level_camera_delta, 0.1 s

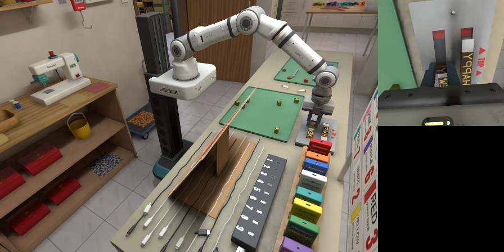R 500 599 759, 1 100 -1, 85 -1 -52, 21. Base. Camera 642, -5 59 80, 100 9 0

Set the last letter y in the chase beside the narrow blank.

R499505498500500500494 B500500500
